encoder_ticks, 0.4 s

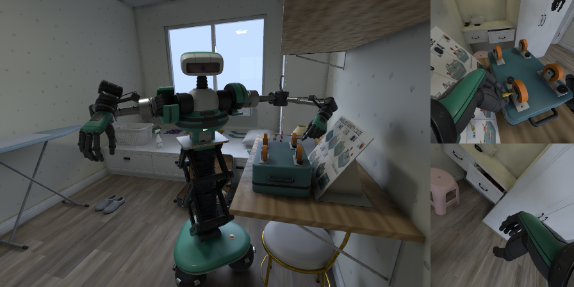R joints 133 98 -107 115 -114 87 -131, 423 -490 1116, 1 1 -100, 82 -57 0, 42, tips 15 18 125, 21 75 125, 4 76 125, -12 76 122, -28 78 109. L joints 57 85 -54 85 136 -80 -34, 408 383 1032, -37 -45 -81, -77 64 0, 2, tips 15 -35 124, 16 -58 126, 7 -45 63, -10 -43 56, -22 -42 51. Torso joints 288. Base. Camera 1138 -412 1336, -88 38 -30, 41 91 -4
3558,3167,827,3361,746,3033,559,42,15,18,125,21,75,125,4,76,125,-12,76,122,-28,78,109,2701,3020,1430,3017,3600,1135,1664,2,15,-35,124,16,-58,126,7,-45,63,-10,-43,56,-22,-42,51,288,0,0,2048

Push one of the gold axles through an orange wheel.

3559,3167,827,3361,746,3033,559,42,15,19,124,21,75,125,4,76,125,-12,76,122,-28,78,109,2692,3042,1426,3054,3613,1156,1668,0,18,-49,120,18,-43,120,7,-45,63,-10,-43,55,-22,-42,51,288,0,0,2048
